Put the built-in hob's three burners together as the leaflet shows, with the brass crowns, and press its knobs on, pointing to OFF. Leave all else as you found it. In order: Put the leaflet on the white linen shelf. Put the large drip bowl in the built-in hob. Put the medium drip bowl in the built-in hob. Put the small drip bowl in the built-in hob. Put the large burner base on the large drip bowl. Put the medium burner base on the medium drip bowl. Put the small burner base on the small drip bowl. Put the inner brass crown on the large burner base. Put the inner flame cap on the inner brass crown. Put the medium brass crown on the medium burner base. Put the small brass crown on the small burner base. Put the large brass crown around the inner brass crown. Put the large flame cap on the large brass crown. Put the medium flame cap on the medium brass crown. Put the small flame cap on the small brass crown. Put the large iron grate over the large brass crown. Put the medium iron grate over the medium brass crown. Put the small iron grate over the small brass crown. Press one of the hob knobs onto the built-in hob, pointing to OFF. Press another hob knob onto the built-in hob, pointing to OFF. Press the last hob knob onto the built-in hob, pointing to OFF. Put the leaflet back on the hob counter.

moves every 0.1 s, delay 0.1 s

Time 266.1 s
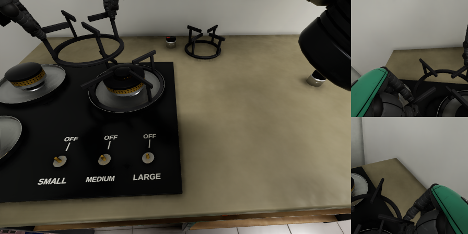C550 R462532355473594481444500583000t515537624i517551625m507545562r490542556l478542551e545514289 L435532326527594518556500417000t516461624i517446625m506455563r490457556l478458551e374524246

Rt505527488i505474487r500501500 L501499499 B501552500
B501548500
B501543500
Li505528485 B501538499
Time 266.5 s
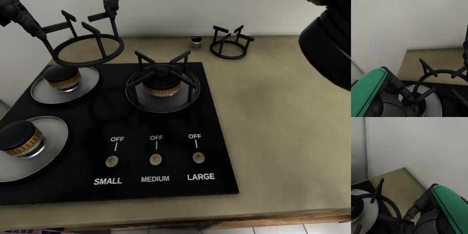C550 R462532355473594481444500583000t515537624i517551625m507545562r490543556l478542551e546514289 L435532325527594518556499417000t516461624i517446625m506455563r490457556l478458551e375524245

B501533499
B501528499
B500522500
B500516500
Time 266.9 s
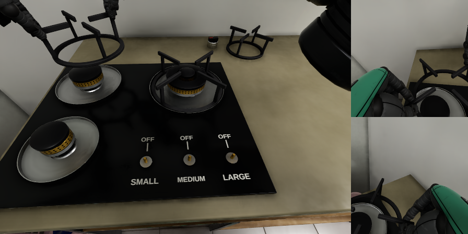C550 R462532355473594481444500583000t515537624i517551625m507545562r490543556l478542551e547514289 L435532325528594518556499417000t516461624i517446625m506455563r490457556l478458551e376524245

B500510500
hold
hold
hold
